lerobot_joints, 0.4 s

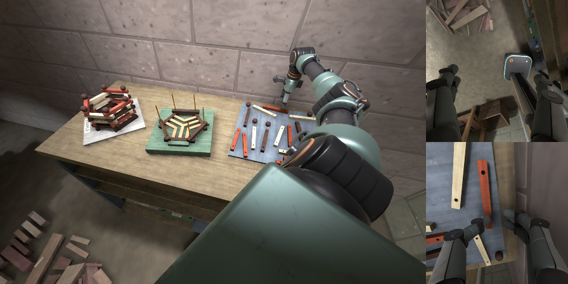R joints 15 75 46 66 -85 23, 348 -802 921, 4 -9 -99, 41 -90 10, 21, tips 0 -20 146, 12 19 147, -12 19 147. L joints 6 146 117 -35 74 -75, 379 351 1201, 0 0 -100, 0 -100 0, 126, tips 0 75 145, 12 -74 147, -12 -74 147. Torso joints 685. Base. Head -45 50. Camera 107 -56 1442, 45 -45 -77, -71 -71 0
{"right_j1.pos": 15.3, "right_j2.pos": 74.9, "right_j3.pos": 46.1, "right_j4.pos": 66.4, "right_j5.pos": -85.3, "right_j6.pos": 23.4, "right_grip.pos": 17, "right_thumb_x.pos": 0.0, "right_thumb_y.pos": -19.6, "right_thumb_z.pos": 145.7, "right_index_x.pos": 11.5, "right_index_y.pos": 18.7, "right_index_z.pos": 146.9, "right_middle_x.pos": -11.5, "right_middle_y.pos": 18.7, "right_middle_z.pos": 146.9, "left_j1.pos": 5.5, "left_j2.pos": 146.1, "left_j3.pos": 116.6, "left_j4.pos": -35.3, "left_j5.pos": 73.5, "left_j6.pos": -74.9, "left_grip.pos": 100, "left_thumb_x.pos": 0.0, "left_thumb_y.pos": 75.1, "left_thumb_z.pos": 145.4, "left_index_x.pos": 11.5, "left_index_y.pos": -74.1, "left_index_z.pos": 146.5, "left_middle_x.pos": -11.5, "left_middle_y.pos": -74.1, "left_middle_z.pos": 146.5, "t1.pos": 685.0, "forward.pos": 0.0, "left.pos": 0.0, "turn_left.pos": 0.0, "pan.pos": -44.9, "tilt.pos": 50.1}

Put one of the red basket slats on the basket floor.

{"right_j1.pos": 23.2, "right_j2.pos": 71.2, "right_j3.pos": 43.5, "right_j4.pos": 59.4, "right_j5.pos": -90.1, "right_j6.pos": 22.0, "right_grip.pos": 17, "right_thumb_x.pos": 0.0, "right_thumb_y.pos": -19.6, "right_thumb_z.pos": 146.0, "right_index_x.pos": 11.5, "right_index_y.pos": 18.4, "right_index_z.pos": 147.0, "right_middle_x.pos": -11.5, "right_middle_y.pos": 18.4, "right_middle_z.pos": 147.0, "left_j1.pos": 5.5, "left_j2.pos": 146.1, "left_j3.pos": 116.5, "left_j4.pos": -35.3, "left_j5.pos": 73.5, "left_j6.pos": -75.0, "left_grip.pos": 100, "left_thumb_x.pos": 0.0, "left_thumb_y.pos": 75.1, "left_thumb_z.pos": 145.4, "left_index_x.pos": 11.5, "left_index_y.pos": -74.1, "left_index_z.pos": 146.5, "left_middle_x.pos": -11.5, "left_middle_y.pos": -74.1, "left_middle_z.pos": 146.5, "t1.pos": 685.1, "forward.pos": -0.1, "left.pos": 0.0, "turn_left.pos": 0.0, "pan.pos": -44.8, "tilt.pos": 50.0}
